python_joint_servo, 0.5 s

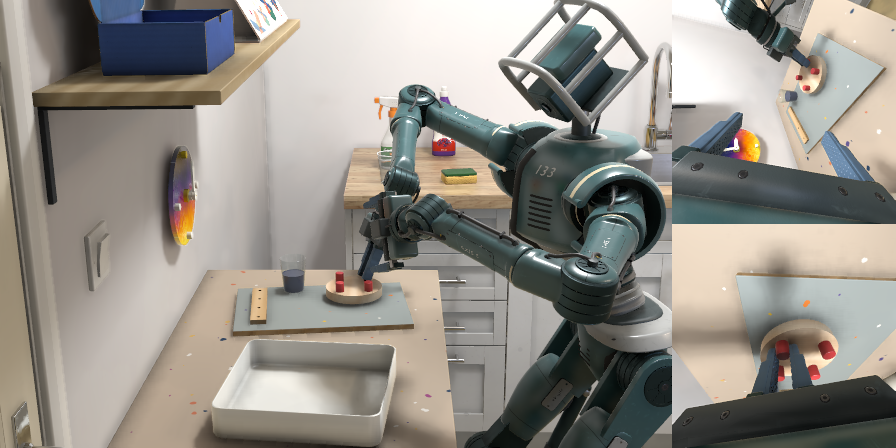R joints 117 46 -126 128 -109 59 -104, 432 -166 55, 39 7 -92, -17 99 0, 16. L joints 78 61 -69 117 113 -40 58, 459 81 215, 28 -86 -42, -3 43 -90, 110. Torso joints 354. Base. Camera 778 1783 766, -14 -95 -29, -99 15 -2
right.servo_j([2.048, 0.802, -2.197, 2.227, -1.895, 1.027, -1.815])
right.gripper.move(0.016)
left.servo_j([1.361, 1.061, -1.205, 2.043, 1.980, -0.698, 1.009])
left.gripper.move(0.110)
torso.move(0.354)
base.move(0.000, 0.000, 0.000)

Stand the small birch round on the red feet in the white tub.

right.servo_j([2.049, 0.804, -2.197, 2.230, -1.899, 1.026, -1.811])
right.gripper.move(0.000)
left.servo_j([1.337, 1.066, -1.186, 2.046, 2.022, -0.735, 1.049])
